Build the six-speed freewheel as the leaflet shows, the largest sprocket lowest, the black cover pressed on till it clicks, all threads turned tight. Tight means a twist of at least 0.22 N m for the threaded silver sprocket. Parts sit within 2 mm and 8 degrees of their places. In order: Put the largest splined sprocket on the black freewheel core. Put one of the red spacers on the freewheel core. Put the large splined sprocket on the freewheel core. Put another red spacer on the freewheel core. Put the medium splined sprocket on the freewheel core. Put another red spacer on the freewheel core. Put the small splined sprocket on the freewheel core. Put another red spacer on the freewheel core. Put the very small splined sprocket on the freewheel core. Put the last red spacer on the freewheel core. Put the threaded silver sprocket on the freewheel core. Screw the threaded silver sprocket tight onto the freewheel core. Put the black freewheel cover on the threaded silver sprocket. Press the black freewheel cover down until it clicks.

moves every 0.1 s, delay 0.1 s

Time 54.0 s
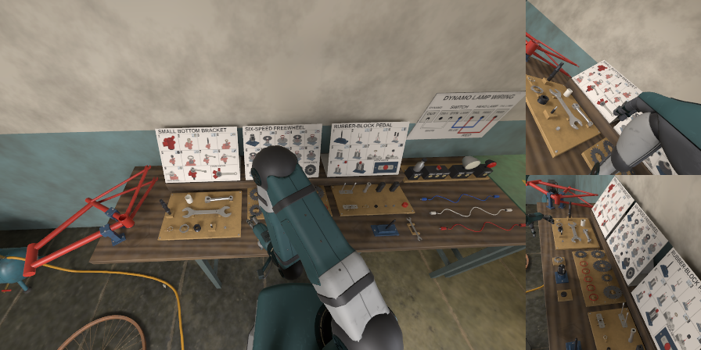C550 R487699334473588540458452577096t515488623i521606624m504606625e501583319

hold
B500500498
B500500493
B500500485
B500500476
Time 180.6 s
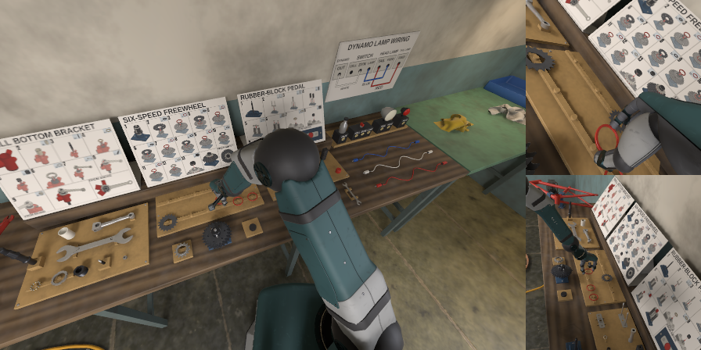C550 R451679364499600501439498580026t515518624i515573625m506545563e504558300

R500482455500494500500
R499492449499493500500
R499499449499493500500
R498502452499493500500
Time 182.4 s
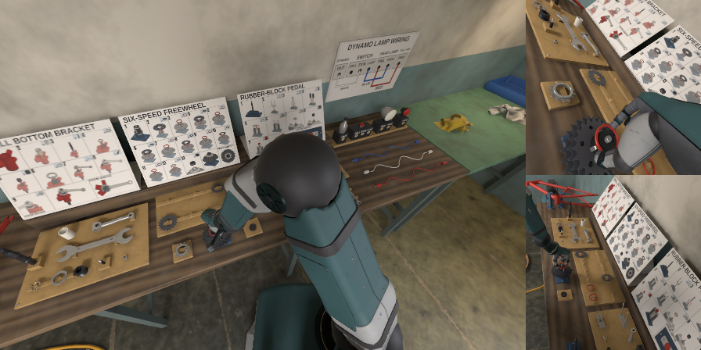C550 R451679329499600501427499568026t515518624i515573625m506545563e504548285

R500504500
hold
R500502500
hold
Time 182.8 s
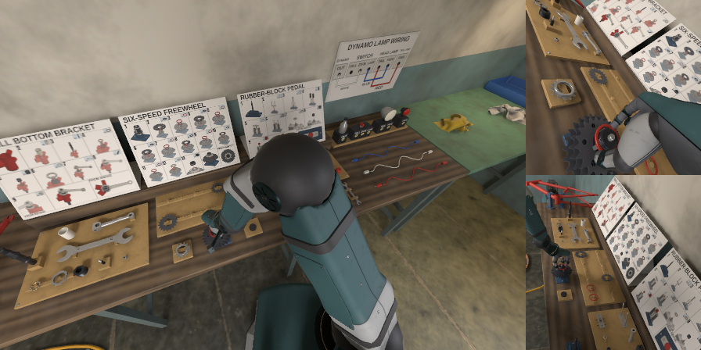C550 R451680329499600501427499568026t515518624i515573625m506545563e504549286

R501502500
R501502500
R500503500
R500503500
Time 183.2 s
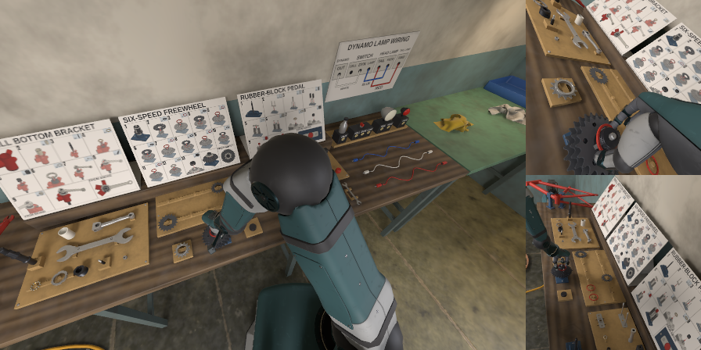C550 R451681329499600501427499568026t515518624i516573625m506545563e503549286

hold
hold
Rt500508499i500493499
hold
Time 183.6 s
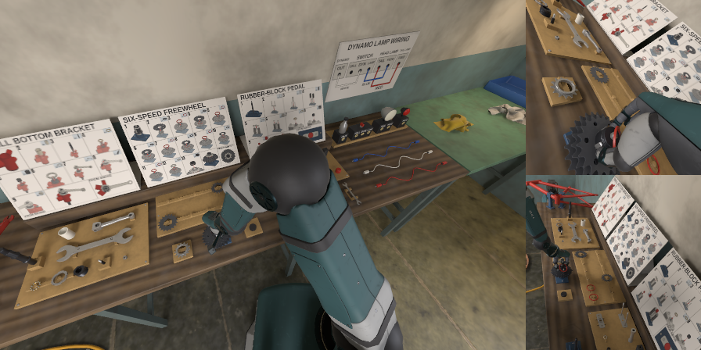C550 R451682329499600501427499568017t516523623i516566624m506545563e503550287

hold
Rt500504499i500497499
Rt501500500i501500500
Rt500498500i500502500
Rt500496500i500504500
Rt500489500i500513500m500499503
Rt500486500i500515500m500500506
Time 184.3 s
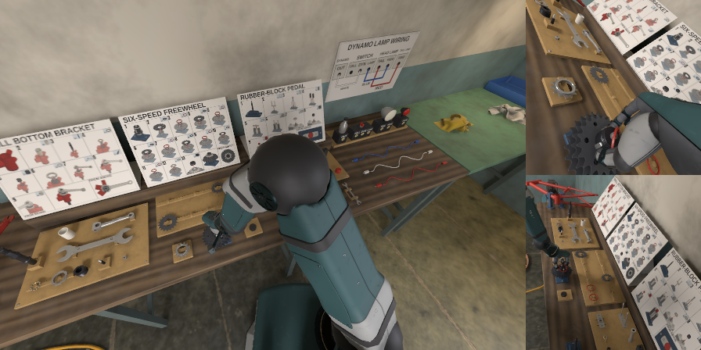C550 R451682329499600501427499568021t515521624i516569625m506545563e503550287

Rt500490500m500500506
Ri500506500m500500506
Rm500500505
Rm500499504
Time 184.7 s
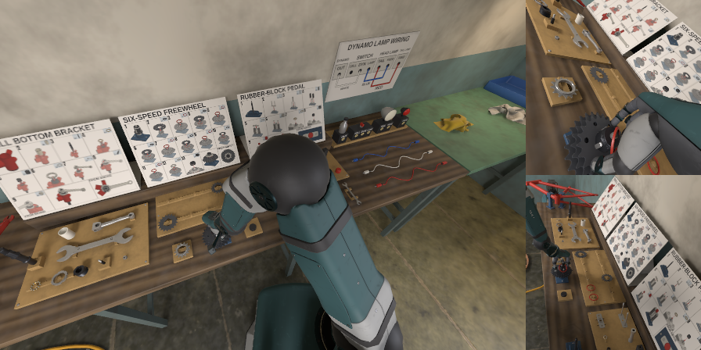C550 R451682329499600501427499568039t515509624i516583625m506544570e503550287

Rm500500503
Rt500500501
R500500500
hold
hold
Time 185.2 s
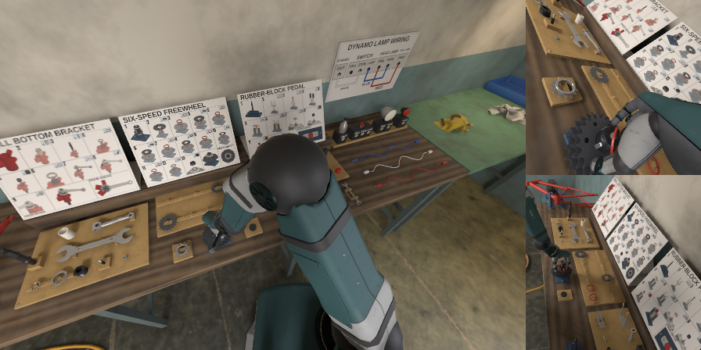C550 R451682329499600501427499568040t515509624i516584625m506544574e503550287

hold
R501499502
R503498505501501500500
R509499507501502500500
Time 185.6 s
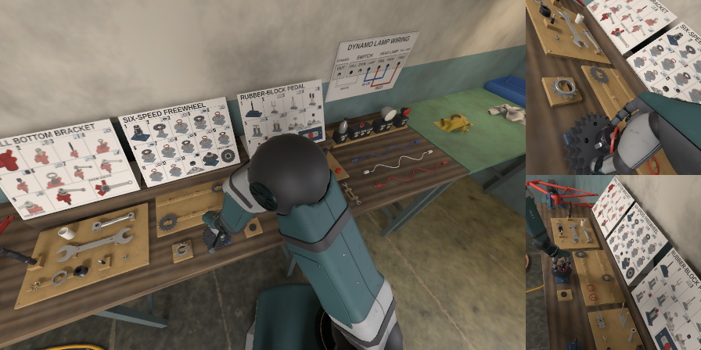C550 R451682330499600501427499568040t515509625i516584625m506544574e503550287

R514500507500503500500
R518500504500504500500
R520499501500504500500
R519500497
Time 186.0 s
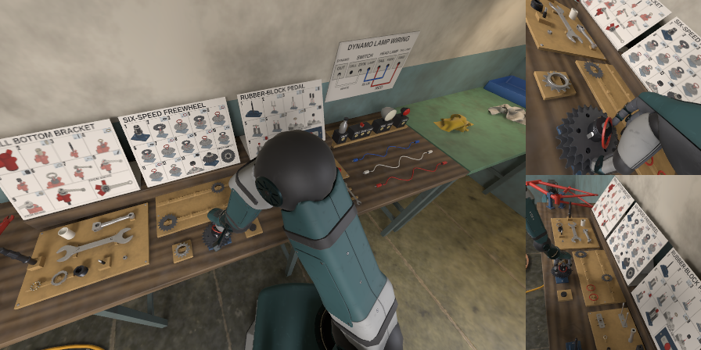C550 R456682332499600501430498571040t515509625i516584625m506544574e505549288

R515501493500501500500
R509502493
R504501494
R501501496500499500500
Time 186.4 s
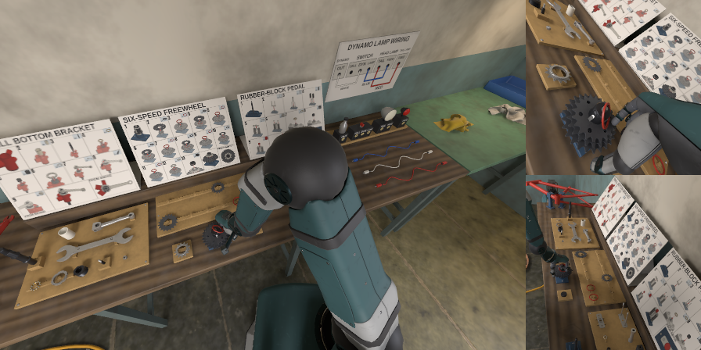C550 R462682330499600501431498573040t515509625i516584625m506544574e507548287

R499500498
R498500498
R498500498500499500500
hold
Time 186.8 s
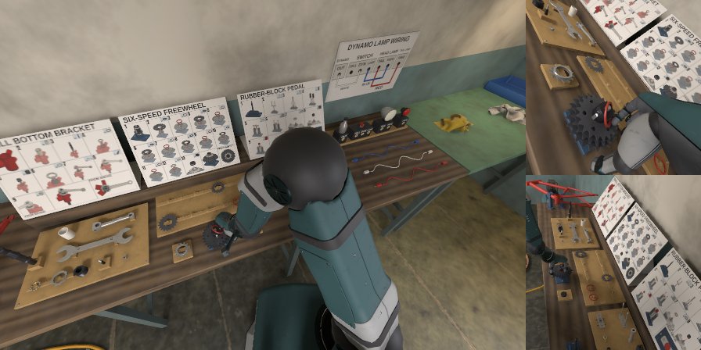C550 R462682328499600501431498572040t515509625i516584625m506544574e507548287

R500500500
R501499503500501500500
R501498506
R496497509500501500500
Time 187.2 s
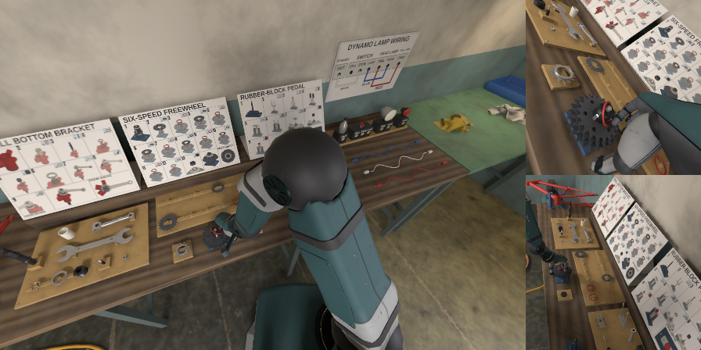C550 R462682328499600501431498572040t515509625i516584625m506544574e507548287

R489496511500500500500
R484497507500498500500
R481498502500497500500
R483499497500497500500
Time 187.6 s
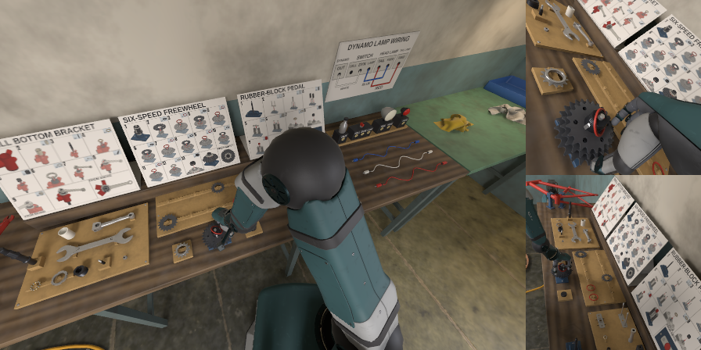C550 R458681332499600501430498572040t515509625i516584625m506544574e506548287

R487500494500497500500
R492500494500498500500
R495500495500498500500
hold
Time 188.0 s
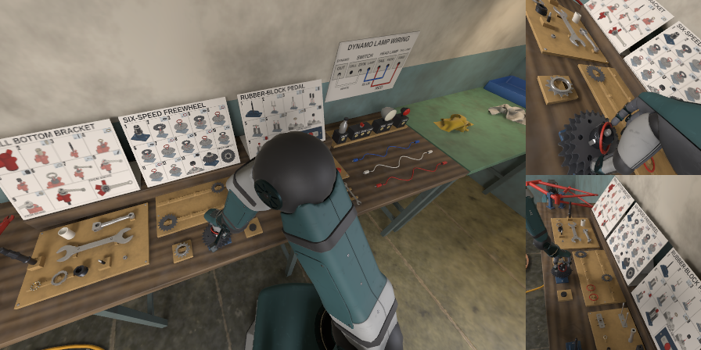C550 R452681331499600501427499569040t515509625i516584625m506544574e504549287

hold
R500500499
hold
hold
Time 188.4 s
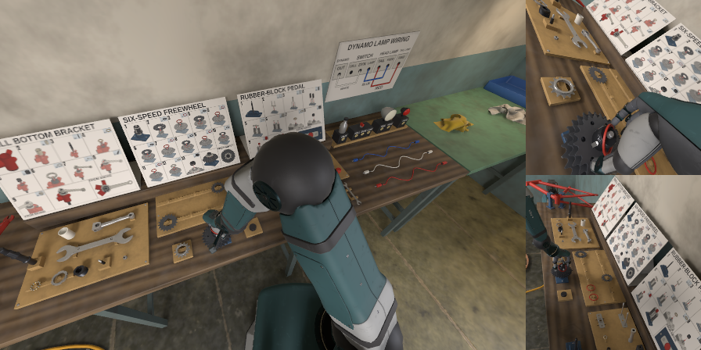C550 R451681330499600501427498568040t515509625i516584625m506544574e504549286

hold
R500499502497502499500
R501498503495503497500
R501498502496502498500
R500499501
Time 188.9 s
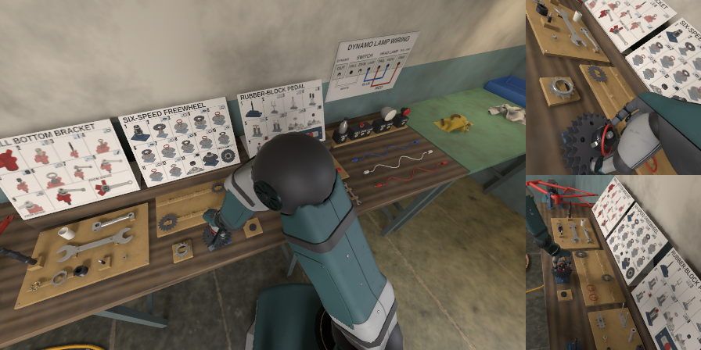C550 R452680330501600498428502570040t515509625i516584625m506544574e504549286

hold
hold
Rt500503500i500494501
hold
hold
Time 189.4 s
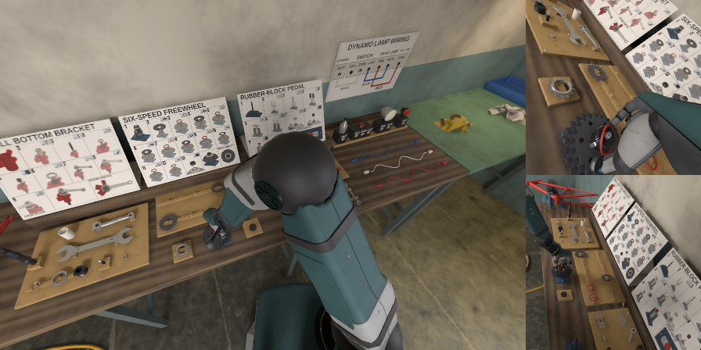C550 R452680330502600496429504570037t515510625i516581626m506544574e504549286

Rt500503500i500495500
Rt500503500i500494500
Rt500503500i500494500
Rt500504500i500493500
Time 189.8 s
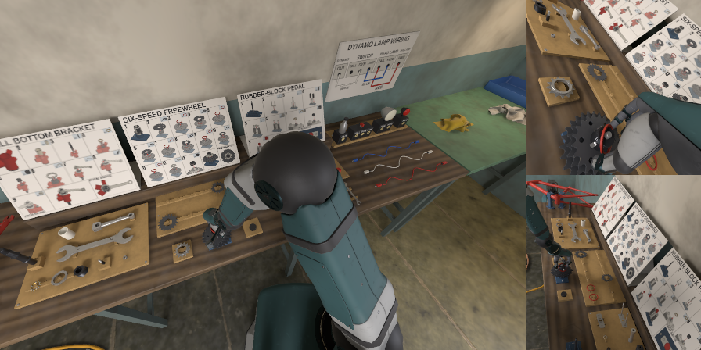C550 R452680330502600496429504570031t515513625i516575626m506544574e504549286

Rt500504500i499493500
Rt500501499i500497499
Rt500505499i500494498m500500499
Rt500507499i501492498m500500497
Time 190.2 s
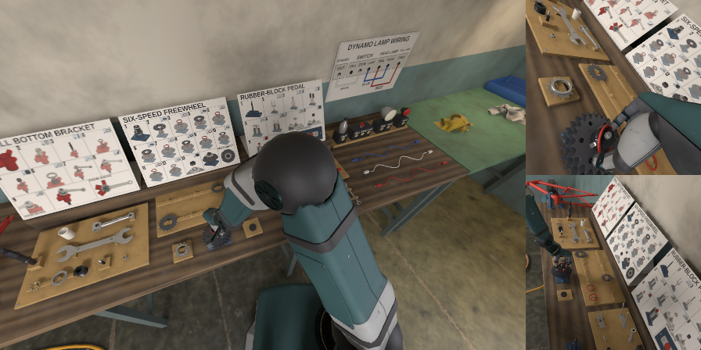C550 R452680330502600496429504570028t515514625i515571626m506544574e504549286

Rt500508499
Rm500500497
Rm500500497
Rm500500497
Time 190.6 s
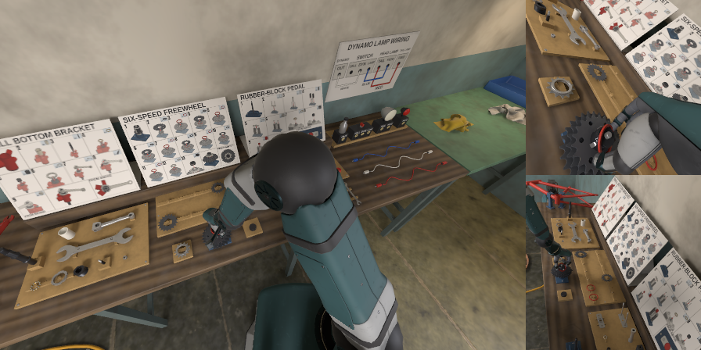C550 R452680330502600496429504570027t515515624i515571625m507544571e504549286

hold
R500499500m500500497
R500497500
R500497500501498499500
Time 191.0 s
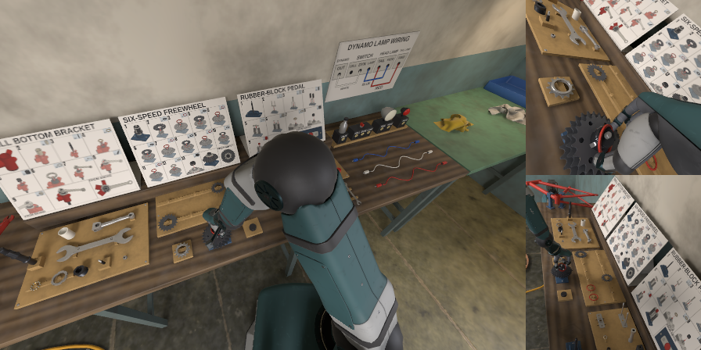C550 R452680330502600496429504570027t515515624i515571626m507544567e504549286

R500499499502495497500m500501498
R499499499503492497500
R498499499505491497500
R499499499505490497500
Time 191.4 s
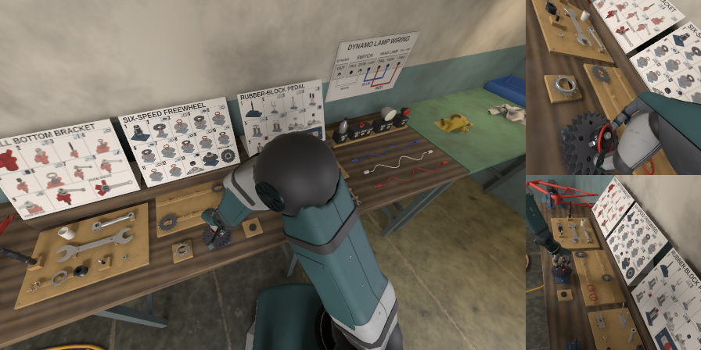C550 R451679330505600500423504564028t515515624i515571626m507545565e504548286

R499500498505489496500
R498500498506488496500
R498499498507488496500
R499499498507488496500
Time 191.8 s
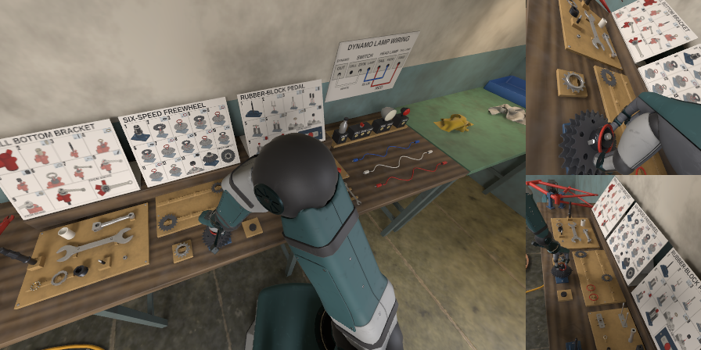C550 R451679330510599511414504551028t515515624i515571626m507545565e504548285

R499500498508488497500
R498500498508488497500
R499500498508488497500
R499500498509488497500
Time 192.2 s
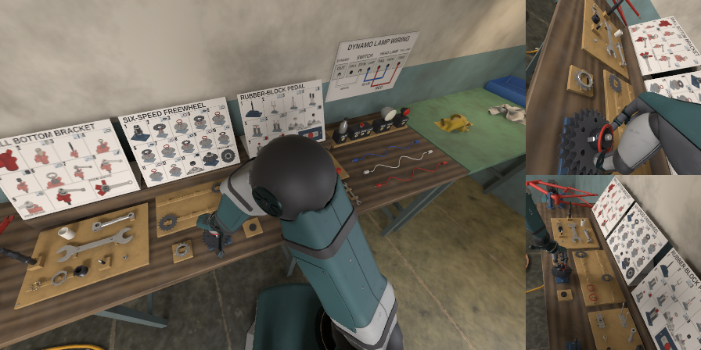C550 R450679330512596524406503535028t515515624i515571626m507545565e503548284

R499501497509488498500
R499501497509489498500
R500501498508490498500
R500501498508491499500
